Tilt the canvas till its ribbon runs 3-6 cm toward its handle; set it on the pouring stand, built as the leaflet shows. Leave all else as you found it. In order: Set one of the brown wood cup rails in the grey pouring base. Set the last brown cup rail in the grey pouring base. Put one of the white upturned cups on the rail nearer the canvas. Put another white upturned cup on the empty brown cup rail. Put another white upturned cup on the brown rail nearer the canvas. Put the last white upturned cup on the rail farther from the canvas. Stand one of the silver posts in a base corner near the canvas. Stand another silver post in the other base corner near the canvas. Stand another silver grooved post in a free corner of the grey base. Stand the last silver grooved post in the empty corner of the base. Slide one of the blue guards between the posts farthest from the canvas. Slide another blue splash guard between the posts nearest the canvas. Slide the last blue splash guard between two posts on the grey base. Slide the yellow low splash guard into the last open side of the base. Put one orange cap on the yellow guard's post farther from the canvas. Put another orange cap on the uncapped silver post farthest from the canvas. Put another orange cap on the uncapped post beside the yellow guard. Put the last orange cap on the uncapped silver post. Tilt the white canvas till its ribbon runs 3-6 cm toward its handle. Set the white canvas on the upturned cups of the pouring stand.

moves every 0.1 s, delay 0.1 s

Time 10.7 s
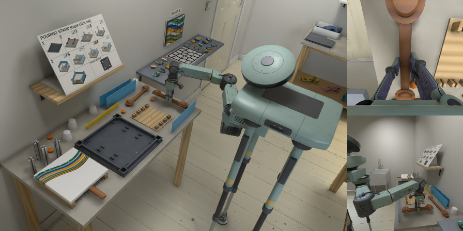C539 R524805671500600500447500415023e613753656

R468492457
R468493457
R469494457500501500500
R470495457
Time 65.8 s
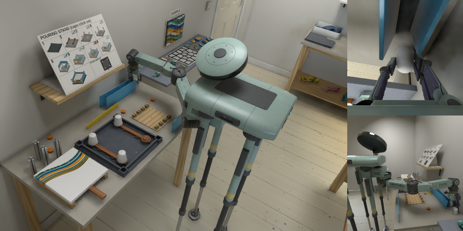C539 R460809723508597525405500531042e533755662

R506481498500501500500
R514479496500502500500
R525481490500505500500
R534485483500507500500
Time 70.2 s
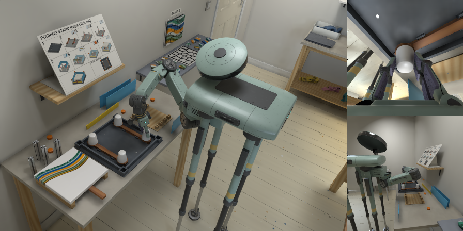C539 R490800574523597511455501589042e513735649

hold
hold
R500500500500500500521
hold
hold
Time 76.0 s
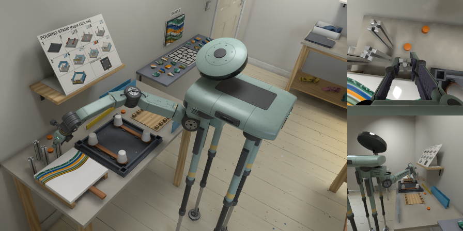C539 R376793531455587522544500590024e466745583

hold
hold
hold
R500494499
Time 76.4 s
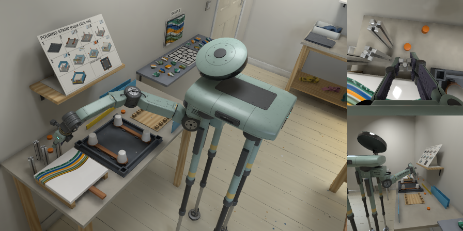C539 R376793531455587522544500590023e466745583

R500488500
R502482502
R504481505500501500500
R509486511500502500500
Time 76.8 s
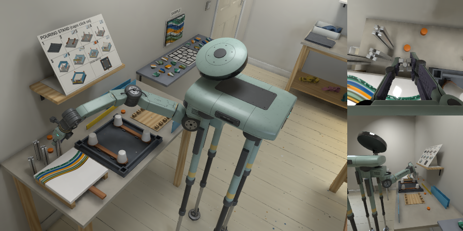C539 R377788532455587522544500590023e467743582

R515492518500503501500
R522494526500504501500
R527491531500505500500
R529487531500505499500
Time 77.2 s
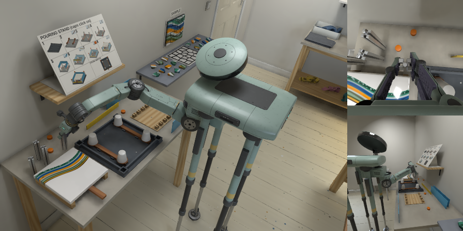C539 R384784541455586524549501587023e469739592

R528486528500504498500
R524489524500504498500
R519495519
R513502512500502499500
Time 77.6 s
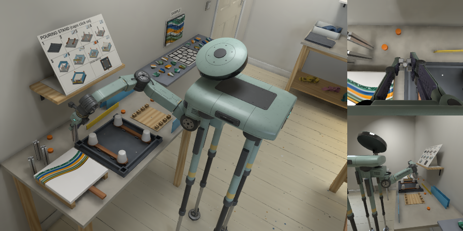C539 R395779553457587526554501584023e476734606

R507506506
R502505502
hold
hold
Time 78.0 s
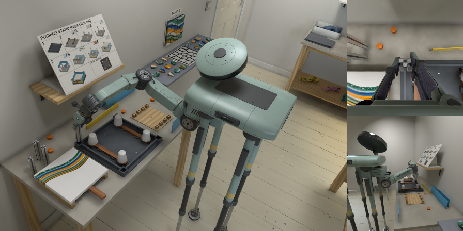C539 R397781555458587527555500584023e478733610

hold
R500505500501500500500
R501510500
R501511499
R500509499
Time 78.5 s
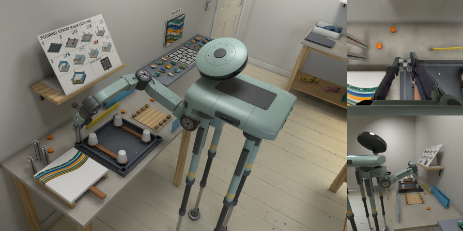C539 R397783555458587528555499584023e477734610

R500508500500500499500
R500508500
R500509500
R500510500
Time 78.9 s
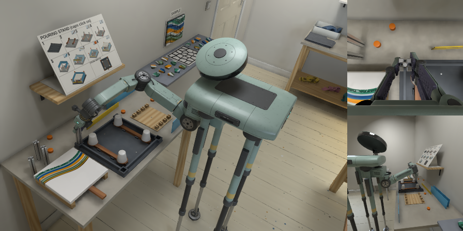C539 R397787555459587528555499584023e476736610

R500510500
R500508500
R500505500
hold
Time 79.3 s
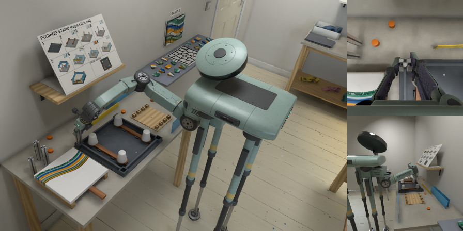C539 R397791555459587528555499584023e476738611

hold
R500501500500500500518
hold
hold
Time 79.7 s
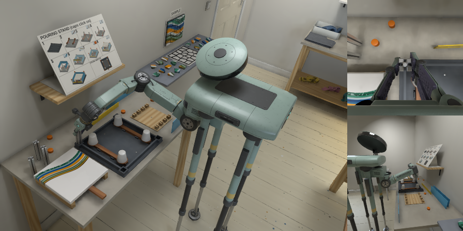C539 R397792555459587528555499584027e476738611

hold
hold
hold
R501497499
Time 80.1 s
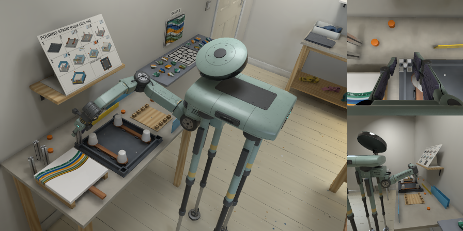C539 R397792555459587528555499584042e476738611

R504493498
R507488496
R508483495
R509479493
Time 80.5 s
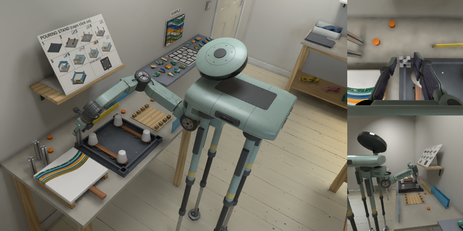C539 R399788554459587528555499584042e476736611

R510478493
R510477490
R509478487499502499500
R507482486498504498500
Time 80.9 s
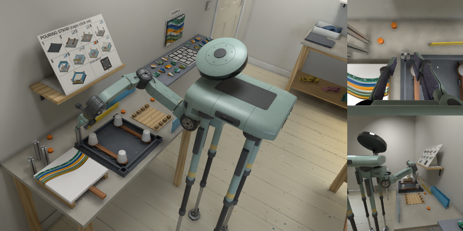C539 R404778550459587528555499583042e478731609

R503489488498504499500
R501495493499502499500
hold
R500500499
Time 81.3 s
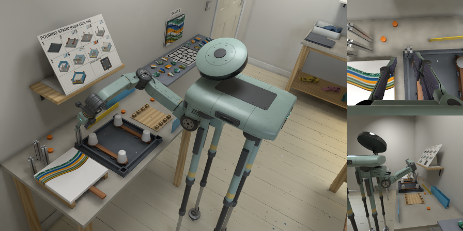C539 R405774546462588528559500581042e477729605

hold
hold
B500502500
B500508500
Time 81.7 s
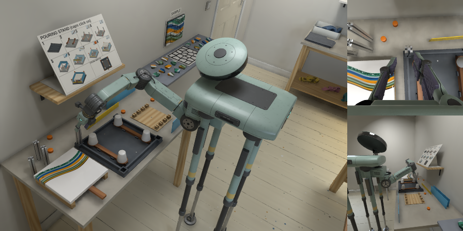C539 R405774546462588528559500581042e477729604

R500500500 B500516500
B501524500
B501530500
B501535500
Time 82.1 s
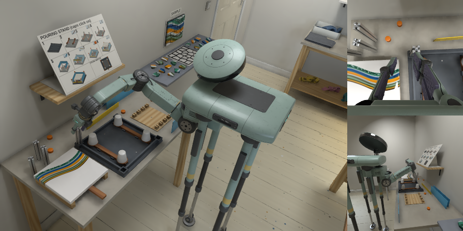C539 R401774539462588527559500581042e474729599

B501537500
B501537500
B501536500
B501532500
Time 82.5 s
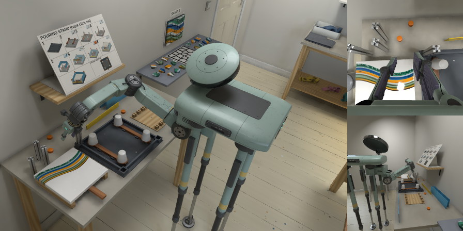C539 R392774526462588528559500581042e465729586

B501527500
B501520500
B500511500
hold
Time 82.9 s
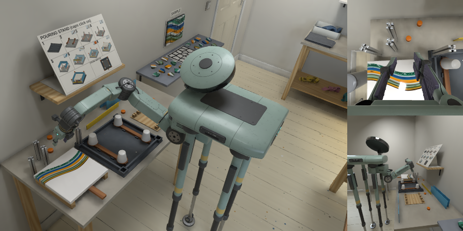C539 R385774517462588528559500581042e458729576

hold
hold
hold
hold
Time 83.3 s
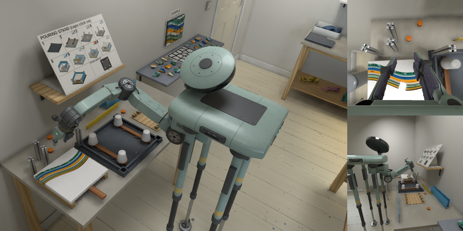C539 R386774517462588528559500581042e458729576

hold
R494501500499501499500
R487502500498503498500
R479504501496505496500
R472504502494507494500
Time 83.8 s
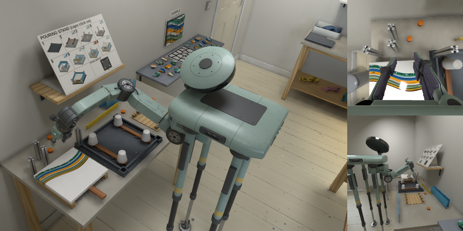C539 R383774517464589527560500580042e456730574

R467503503493509493500
R466503502493509493500
R472504502494508495500
R479506502496506496500
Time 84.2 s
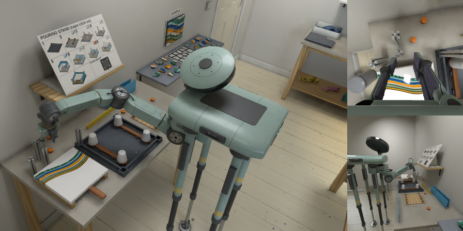C539 R370776517478595522570500572042e451736562

R487508502498503498500
R494510501
R498507501500501501500
hold
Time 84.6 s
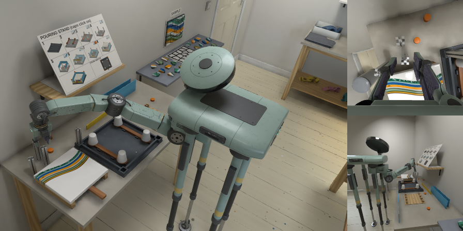C539 R363779518483597519574500568042e448739554

hold
R501504499
R501510499
R501517500
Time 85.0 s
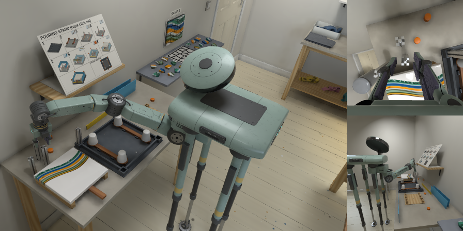C539 R364780518483597519574500567042e448740555

R500522501
R500522501
R500518500
R500513499
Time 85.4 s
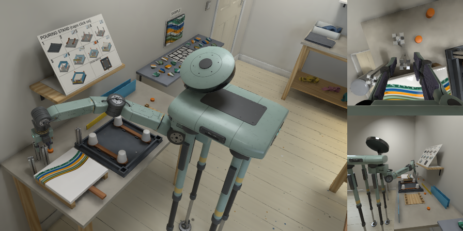C539 R364789518482597519574500567042e447743558

R500510499
R500505500
hold
hold
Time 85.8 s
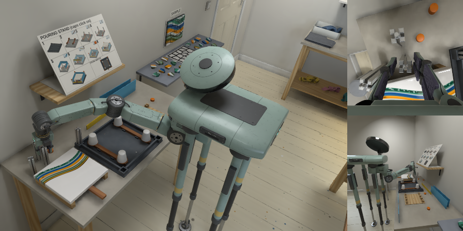C539 R364793518483597519574500567042e447745559

R500500500500499500473
hold
hold
hold
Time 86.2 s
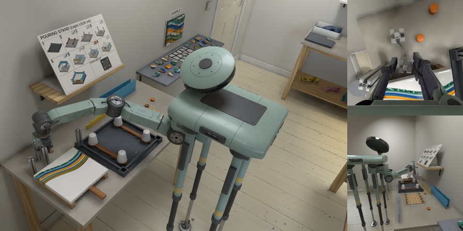C539 R364793518482597519574500568035e447745559

hold
hold
hold
hold
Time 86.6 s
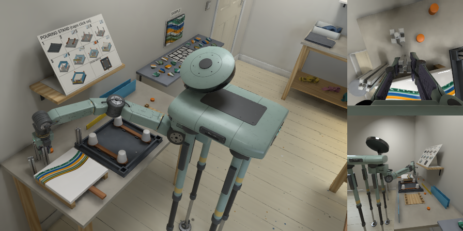C539 R364793518482597519574500568024e447745559

hold
hold
R500493500
R501485500
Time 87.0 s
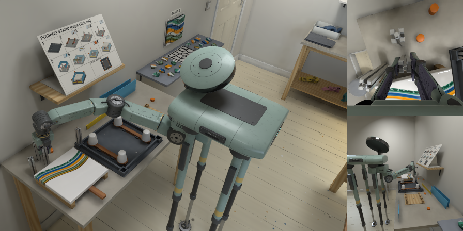C539 R364793518482597519574500568023e447745559

R505474501
R512466503501499500500
R523462506501497501500
R533464506501496501500
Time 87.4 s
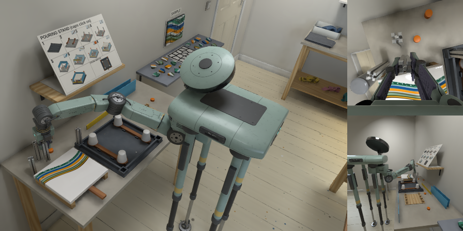C539 R366783519482596519573500568023e449740560

R544471503501496500500
R550480499501496500500
R552489496500497499500
R554494494500497498500
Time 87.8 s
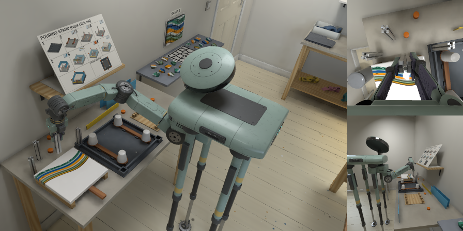C539 R384771520478596520569501573023e456731574

R556498493500496498500e515495524
R555501493499497498500
R555502493499497498500
R555502492500497498500
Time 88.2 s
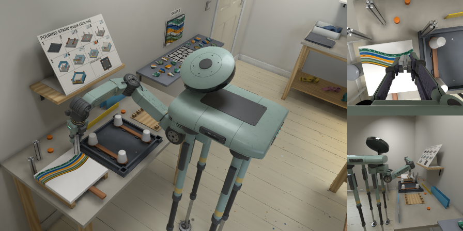C539 R408769518478596518565500576023e463727585

R555504492500497498500
R554505492500497499500
R555506492499496499500e508498509
R554506491499496498500e505499506
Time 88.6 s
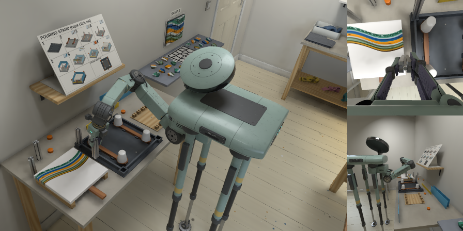C539 R432771516478596517561500579023e469724591

R554508491500497498500e503498502
R550510491500497499500e500499499
R542512492499497499500e491510497
R532514493499498498500e487514496
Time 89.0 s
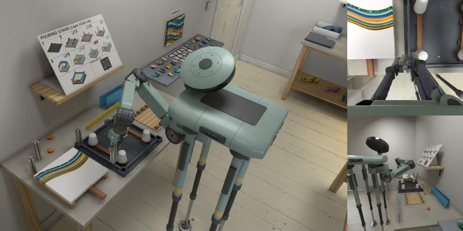C539 R455774513477596516556500583023e471723593

R520515495e490510496
R510512498e495505498
R504506499
hold
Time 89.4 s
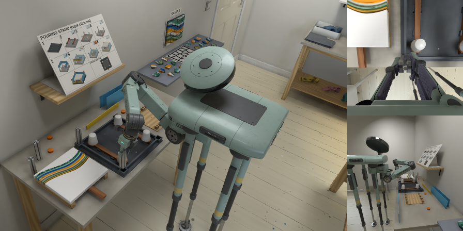C539 R464780511478596515555500584023e467727592

hold
hold
R500505500
R501510500500499500500
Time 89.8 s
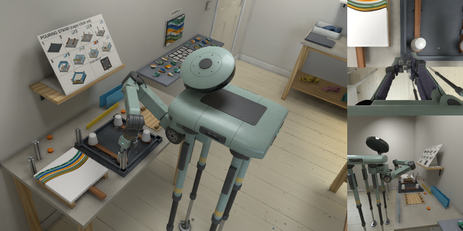C539 R465781511479597514555500584023e467728592

R501511500
R500509500
R500508500
R500508500499500500500
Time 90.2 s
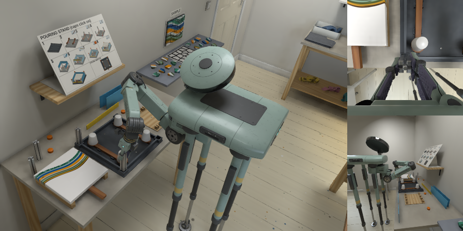C539 R465785511478597514554500584023e466729592

R500510500
R500511500
R500510500
R501508500
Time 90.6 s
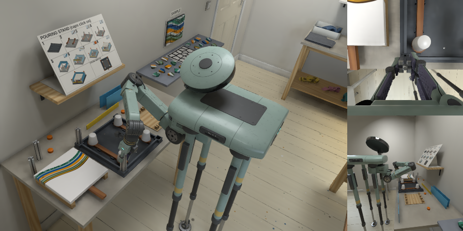C539 R465790511478597514554500584023e465730592

R500504500
hold
hold
R500501500500500500518
hold
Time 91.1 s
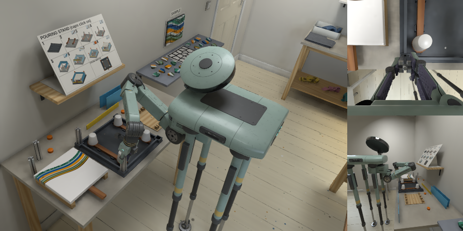C539 R465792511479597514554500584023e465731592

hold
hold
hold
hold
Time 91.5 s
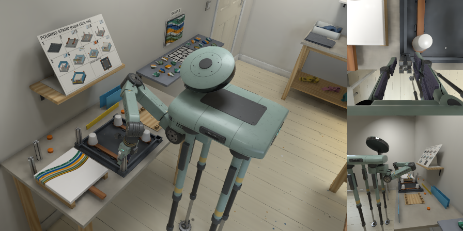C539 R465792511479597514554500584042e465731592

R501497500
R502491499
R503486498e500497497
R504482497
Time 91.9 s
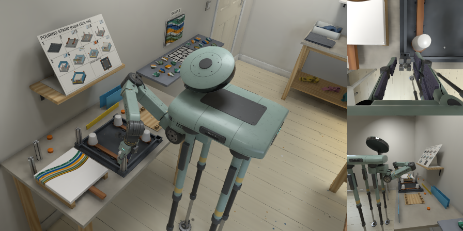C539 R465789511478597514554500584042e465730592

R504479496
R505476496
R503476498
R497480502501501501500
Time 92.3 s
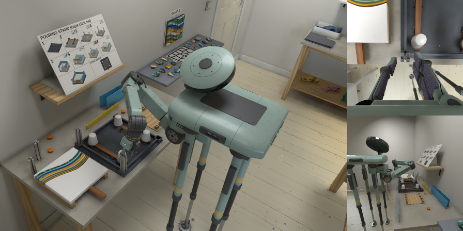C539 R467779509478597514554500584042e466727590

R486486507e504499503
R475493513502501502500e502507509
R464499516503502503500
R455501514503502503500
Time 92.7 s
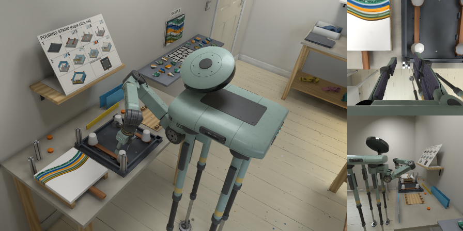C539 R459774513476596516556500583042e468726592

R449502511503502503500
R447503508502503503500e494506497
R446503505502503503500e491506493
R446502504502502504500e491504490
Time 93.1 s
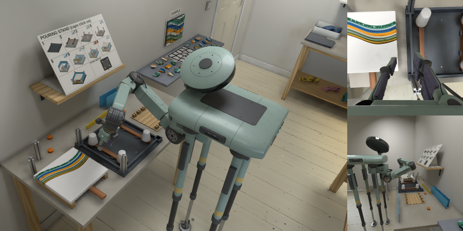C539 R437775517474594521559498581042e467729593

R446502503503502504500e489504487
R448503502502502504500
R447503502502502504500
R446503503502502504500
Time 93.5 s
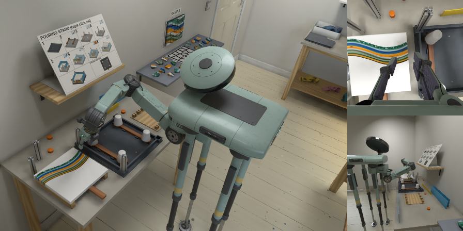C539 R414776518471593525562498578042e463731588

R445503503502503504500
R446503502502502504500
R445502502502502504500
R446501502502502504500
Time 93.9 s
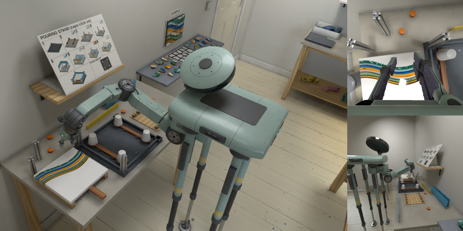C539 R390777519469590529565498576042e457733579

R447501502502502505500
R448501502502502505500
R453503503502502504500
R462506503502501503500
